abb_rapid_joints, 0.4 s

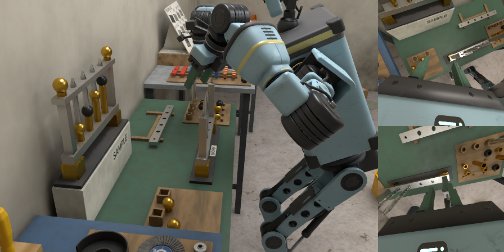R joints 129 35 -83 114 105 -98 80, 424 -126 276, 0 0 -100, 1 -100 0, 33. L joints 151 85 -82 126 -67 91 -166, 381 339 396, 41 -29 -86, -57 -82 1, 56. Torso joints 406. Base. Camera 264 1279 718, 13 -89 -44, -99 -15 0
T_ROB_R: MoveAbsJ [128.6,35.3,-83.3,114.0,104.6,-98.4,79.8], vmax, fine, tool0;
T_ROB_R: g_MoveTo 32.5;
T_ROB_L: MoveAbsJ [150.7,84.7,-81.9,126.3,-67.1,91.1,-166.4], vmax, fine, tool0;
T_ROB_L: g_MoveTo 56.0;
Set_torso [405.6];
Set_base [0.0,0.0,0.0];

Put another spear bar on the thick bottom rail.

T_ROB_R: MoveAbsJ [125.3,48.7,-83.0,114.4,100.7,-100.4,66.3], vmax, fine, tool0;
T_ROB_R: g_MoveTo 36.5;
T_ROB_L: MoveAbsJ [150.7,84.7,-81.8,126.3,-67.1,91.2,-166.4], vmax, fine, tool0;
Set_base [0.0,0.1,0.0];
